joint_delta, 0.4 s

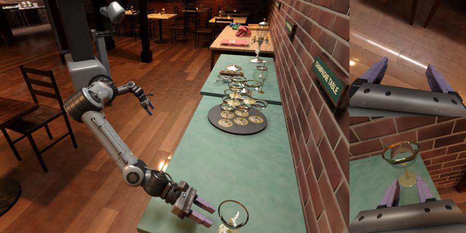R joints 46 123 -106 87 23 -9 -58, 186 -925 804, 59 -70 -40, -77 -64 0, 42. L joints -1 25 0 104 -66 -50 -136, 469 255 530, 42 -25 -87, -54 -84 -2, 94. Torso joints 170. Base. Camera -103 -1234 1450, 40 75 -53, 88 -48 -1

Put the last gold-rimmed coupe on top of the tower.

R502486504485493498504500 L501500500499500500500500 B500500500
